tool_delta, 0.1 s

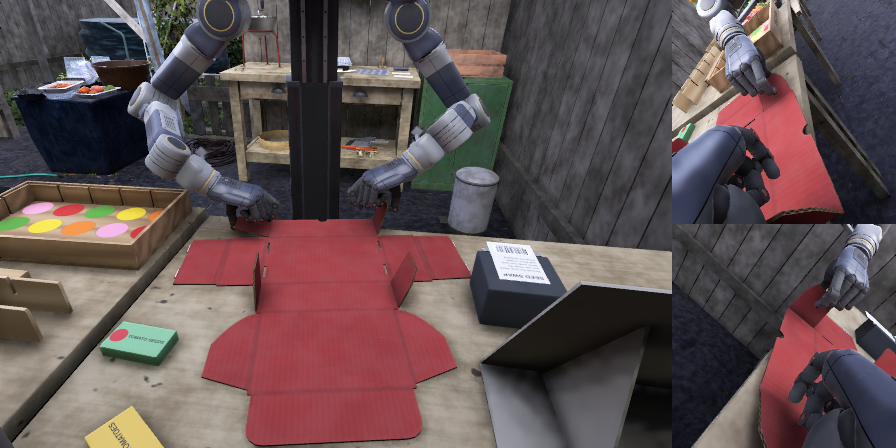R -168 437 757, 26 97 2, 96 -26 5, 26, tips 16 18 106, 16 75 107, 6 44 74, -10 40 66, -21 39 60. L 88 401 768, -16 99 -2, 98 16 11, 26, tips 16 -18 107, 16 -75 108, 6 -43 75, -10 -40 66, -22 -39 60. Base. Camera 445, 1 49 87, 100 -2 0

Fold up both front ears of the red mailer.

R500500500500500500499t501501500i500500500m500500501l500500500 L500468502502500500499t500499500m501500499r500500500l500500500
